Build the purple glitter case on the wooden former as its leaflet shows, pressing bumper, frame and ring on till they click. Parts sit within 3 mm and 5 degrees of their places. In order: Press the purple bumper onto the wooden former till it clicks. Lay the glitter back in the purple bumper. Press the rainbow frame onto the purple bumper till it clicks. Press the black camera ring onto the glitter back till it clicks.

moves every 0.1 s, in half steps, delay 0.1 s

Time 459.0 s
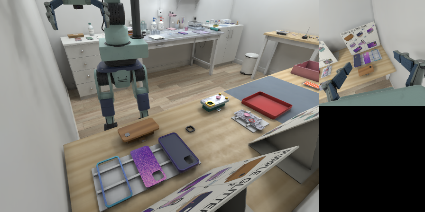C534 R442522391530560426408500462138e433435517

hold
R508508494
R520522487501500502496
R537538475
R551552465503498501494
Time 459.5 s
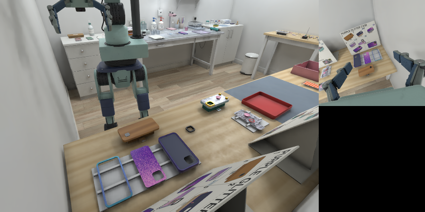C534 R445525389530560426408500462135e433435514

R560562460503498501500
R565566457503498501497
R568570457503498501500
R568570457501498502497
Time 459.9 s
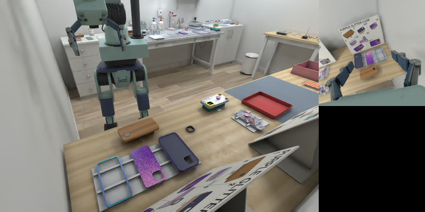C534 R458538380531563428408500461128e439433495

R566570458501498502500
R568572462503496501497
R566572463503498501500
R568572464503498501497
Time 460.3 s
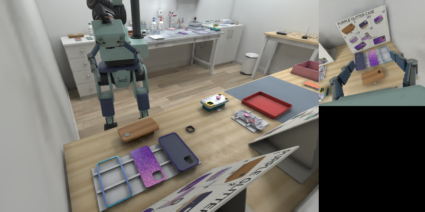C534 R473554371531565430409500459122e452438473

R570574468503498501500
R568576472501498502497
R567576474501498502500
R568576476503498501497
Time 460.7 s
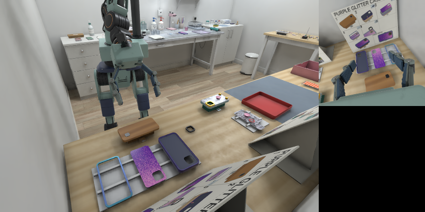C534 R487571364531567432409500458115e467448457

R568578479504498502500
R567580481504498502497
R567578484503498501500e582574479
R565578485503498501500e590582490
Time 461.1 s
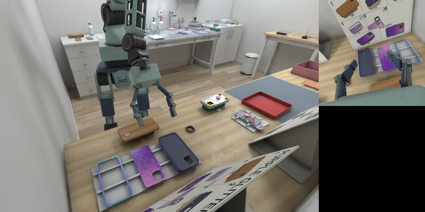C534 R502588359531569435410500457109e482461447

R560568489e572572495
R548556489500498500497e560564500
R536542493500498500500e547550505
R527530497501498502500e528534503
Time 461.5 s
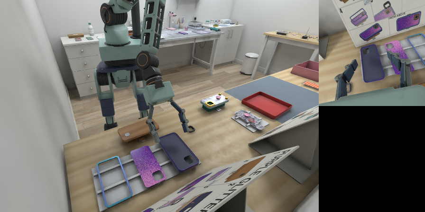C534 R514602356532570436411500455106e498478446

R515518497
hold
hold
R500502500
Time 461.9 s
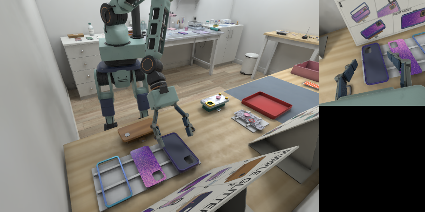C534 R516605355532571437411500455106e502482446

R502518496
R506536494
R506544494
R502542496
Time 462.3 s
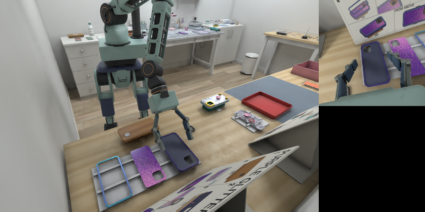C534 R517610355532571437411500455106e503486445

R501532497499502498500
R500522500
R501510502500500500500
hold
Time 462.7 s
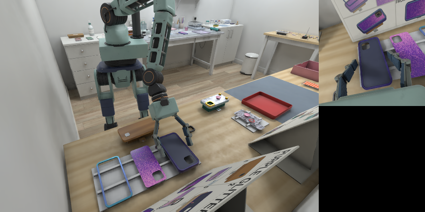C534 R517617354532570436410500456106e505493443

hold
R500500500500500500496
hold
R500500500500500500468
hold
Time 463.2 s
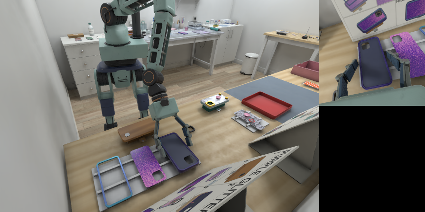C534 R517617354532570436410500455102e505493443

hold
hold
hold
hold
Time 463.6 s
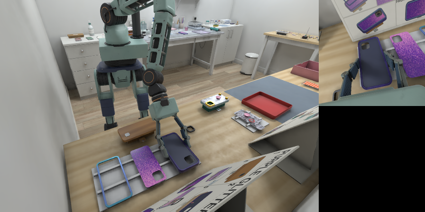C534 R517617354532570436410500455083e505493443

hold
hold
R498496501500506500500e516504516
R498492501500514500500e536510539
R498484504500522500500e556520566
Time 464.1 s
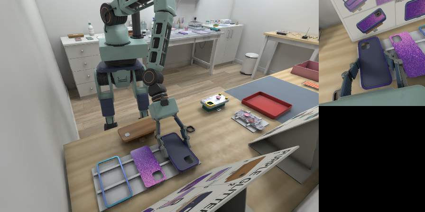C534 R517616354531571436410500457083e506494444

R498478504499530503500e565526582
R497474502498534501500e558524584
R495474503498536501500e545522571
R493476504498536501500e530512555
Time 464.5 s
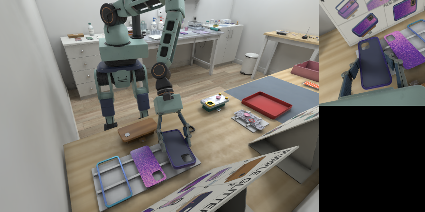C534 R516612355517571432403500476083e518498459

R492476506498536501500e520504544
R489476505498536501500e512496533
R489476505498536501500
R487478506500534500500
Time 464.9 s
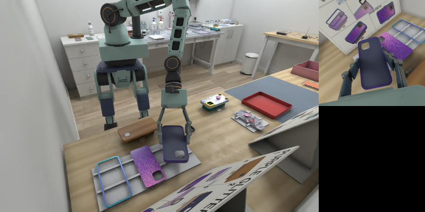C534 R514607356497570429400500504083e523498469

R486480507500534500500
R486484507500536500500
R486486507500536500500e492492488
R484490506500536500500e488492479
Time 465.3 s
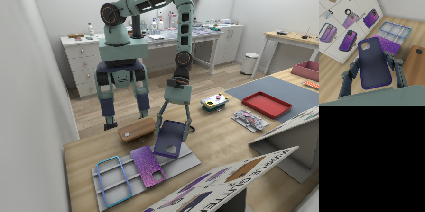C534 R511603358479570432405500530083e523496471

R483494507500534500500e488494475
R482498509500534500500e488498472
R482500509500536500500e489506469
R482506509501534502500e488512465
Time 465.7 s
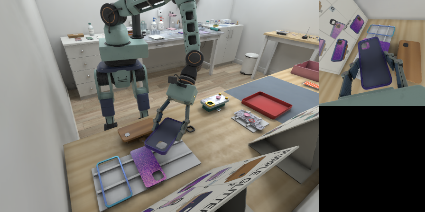C534 R508601360461570440416500555083e520495466

R482510512501534502500e486514461
R480512513500534500500e483514461
R480512513500532500500e483516461
R482512509500528500500e483516463
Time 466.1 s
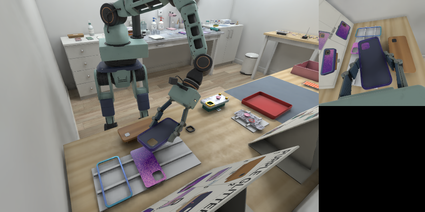C534 R504603362446570453434500575083e517498458

R488510508500522500500e482512466
R492508506500516500500e485508474
R493504504500512500500e491506482
hold
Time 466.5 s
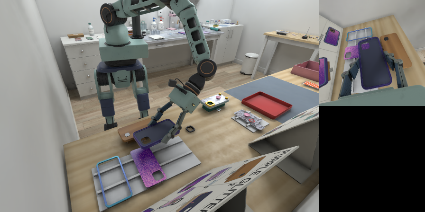C534 R501605364439570463448500585083e514501450

hold
hold
R482502512e493482500
R465504526499502498500e488466501
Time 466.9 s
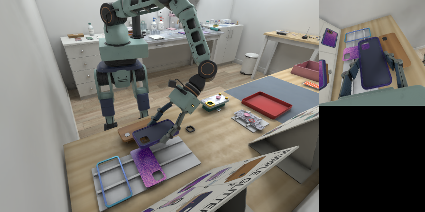C534 R501605364438570465450500587083e513501449

R447506540501502497500e479450497
R439506548e471444493
R442508546e480458499
R454510538
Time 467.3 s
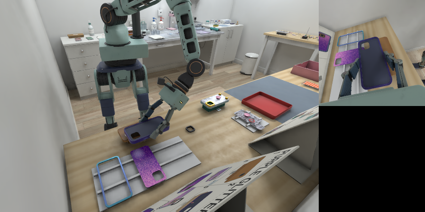C534 R490606373438570465450500587083e509491449

R471516524
R486520512
R493518504
R500512500
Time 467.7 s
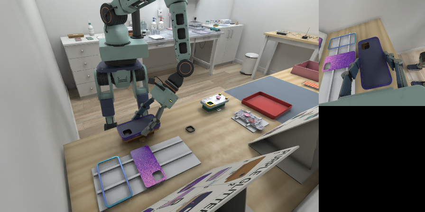C534 R483610379438570465451500587083e509489450

R502510499
R500510500
R500510500
R500510500
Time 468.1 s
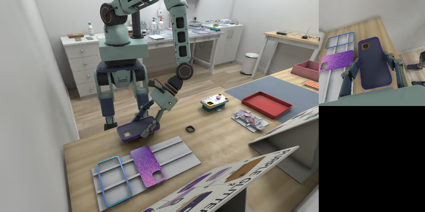C534 R482612379438570465451500587083e510491449

R500512500
R500516500
R500520500
R500524500
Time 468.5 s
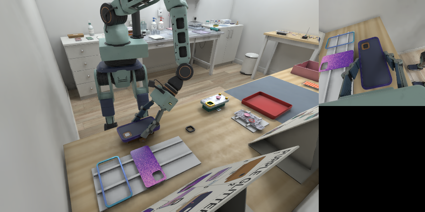C534 R482612379438570465451500587083e510492449

R500526500
R500528500
R500530500
hold
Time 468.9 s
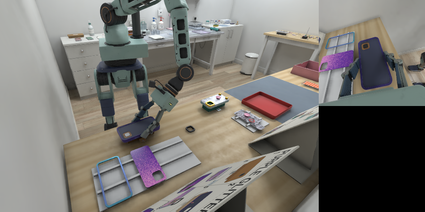C534 R482613379437569464451500587083e510493449

hold
hold
R500522500
R500514500
R500506500
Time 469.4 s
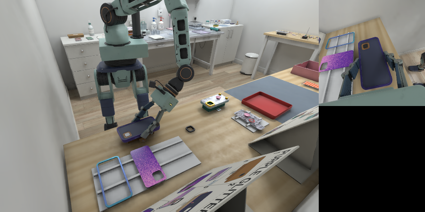C534 R482613379436568464451500587083e511494450

R500500500504498495521
hold
hold
hold
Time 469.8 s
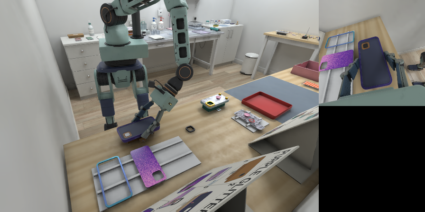C534 R482613379438570465450500587092e510492449

hold
hold
R500498500
R503492501502494499500
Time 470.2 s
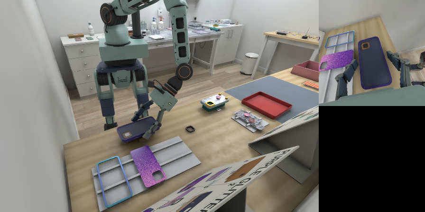C534 R482613379439571465450500587104e509491449

R503486501503486498500
R504478499507478496500
R506472498509472492500
R505472497511468491500
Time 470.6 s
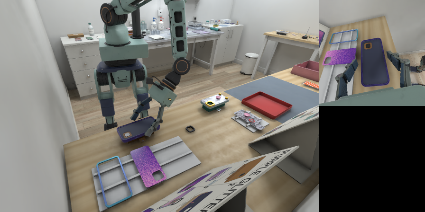C534 R483609379445574460439498580104e508486451

R503472491510466493500
R502476482510466493500
R499480477511466491497
R497484473511466491500
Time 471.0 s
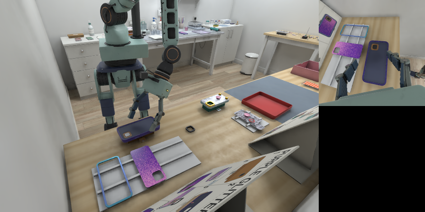C534 R484603376462580454421497561104e502475453

R497486471512466492500
R498492472512466492500
R497496471509466492500
R498500472503466493500
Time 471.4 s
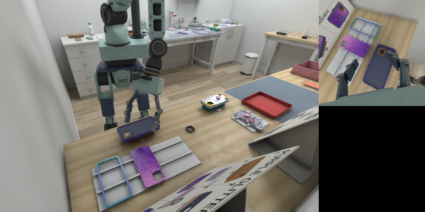C534 R483601370479586453407498538101e492468449

R500506478497464495497
R499508484492466498500e624576566
R504500481487466499500e613590561
R502500474484466498500e583592538
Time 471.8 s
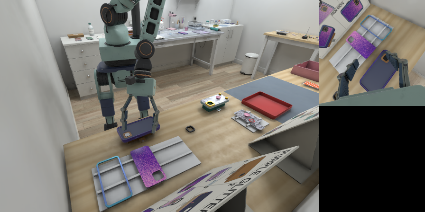C534 R483602365495585447401502512098e503475454

R502504474484466498500e557586517
R502510477484466498500e538580499
R500512478484466498497e522574486
R501514480487466499500e512570478
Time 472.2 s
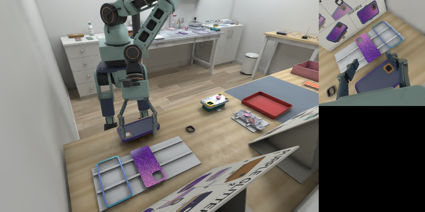C534 R483603360511579439401503486098e516493458

R502514482487466499500e503562472
R500512486489470498500
R498510487492478498500
R499508491493484497500
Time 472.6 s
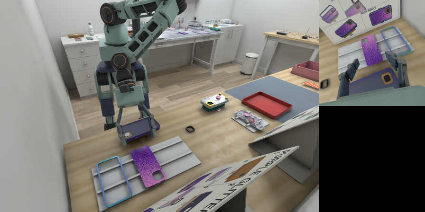C534 R483606356526573437407501463095e517506452

R501506494494488499500
R501502497497492499500
hold
hold
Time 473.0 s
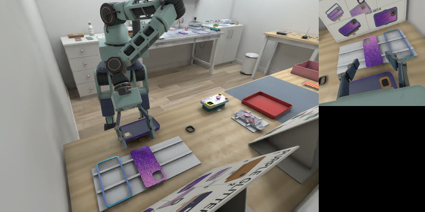C534 R483606355532571437411500455095e515510449

hold
R501516494
R502530489e501528494
R502534489
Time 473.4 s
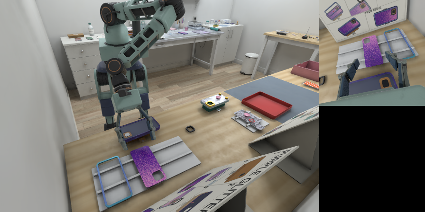C534 R484609354532571437411500455095e515511448

R503532493
R502524499499502498500
R501518502
R498508501
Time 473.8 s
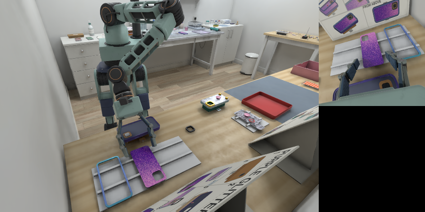C534 R484615353532570437410501456095e514516447

hold
R500500500
R500500500500500500496
hold
R500500500500500500468
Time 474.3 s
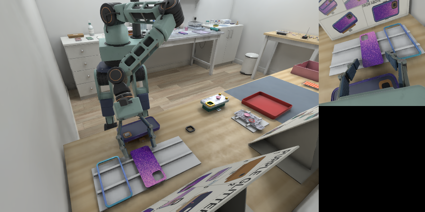C534 R484615353532570436410501456095e514517446

hold
hold
hold
hold
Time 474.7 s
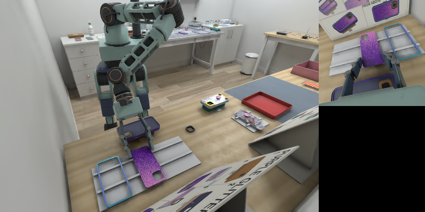C534 R484615353532570436410501456073e514517446

hold
hold
hold
R500494500500506500500
R498486501500514500500
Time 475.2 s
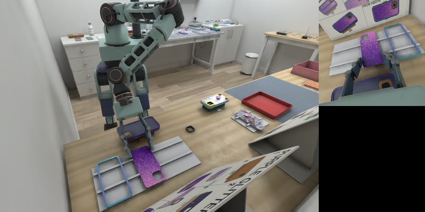C534 R484615353532570436410501456072e514517446

R498476504502522499500e517470529
R499470506502528499500
R501468509502532499500
R503470512503536501500
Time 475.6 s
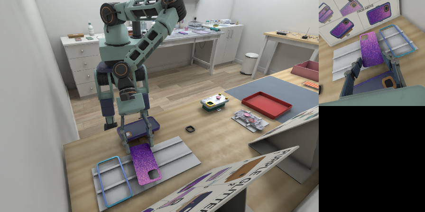C534 R484611353522571433405502470072e517511452

R508474516503536501500
R512476518502536499500
R514478522502536499500e513464552
R518480524502536499500e513472552
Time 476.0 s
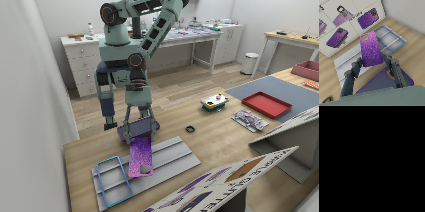C534 R485605357504572430400503497072e520499461

R518482524502536499500e505468540
R517486522503536501500e494460523
R514488522503534501500
R517488525502534499500
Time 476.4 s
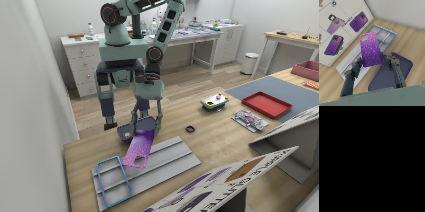C534 R489601362486573433403504525072e521492470

R517490525502536499500e474456486
R517494525502536499500e472462476
R518496527503536498500e471468471
R517498529503534498500e473478470
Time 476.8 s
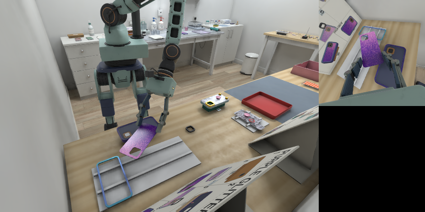C534 R493599368469574440413504550072e516483468

R518502534503536498500e477486470
R520502533502536499500e482496469
R520504533502534499500e485502471
R517506532503532498500e487508470
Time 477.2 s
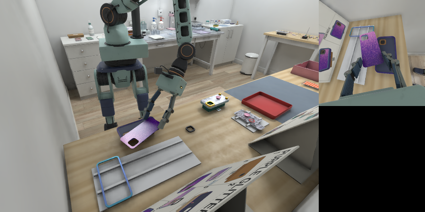C534 R497599375455575452430504571072e511480462

R513506527503528498500e487508470
R512506521502522499500e488508472
R508504516502518499500e490506478
R505504511502512499500e493506483
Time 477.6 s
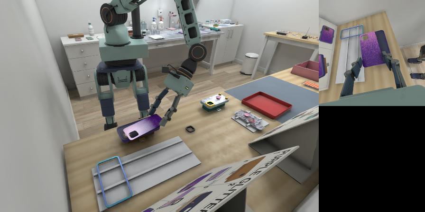C534 R500600381447576463447504585072e509481456

R503502505
hold
hold
R489504505e493496493
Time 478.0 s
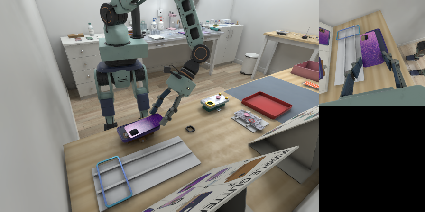C534 R501601382445577467451503587072e508482454

R478508510e485492488
R473512511e490494492
R476514511e498498497
R484516508
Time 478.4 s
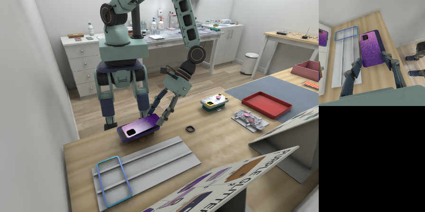C534 R497602384445577466451503587072e506481452

R491516504
R494512502
R498508501
R497504502
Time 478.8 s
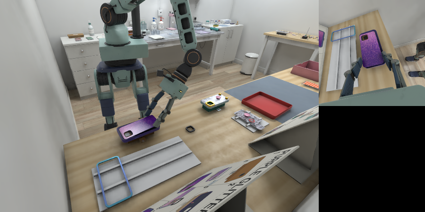C534 R495605385445577467451503587072e506481452

R495502503500500500500
R495500503
R497500502
R497500499
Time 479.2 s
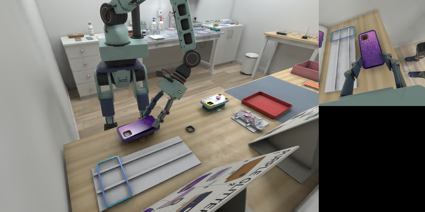C534 R494606386445577466451503587072e506482452

R494500499
hold
hold
R499500498
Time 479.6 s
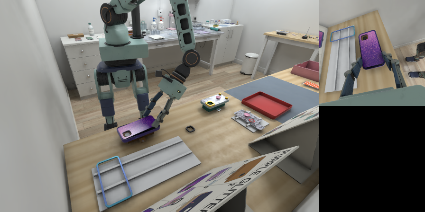C534 R494606386445577466451503587072e506481452

hold
hold
R500500500500500500516
hold
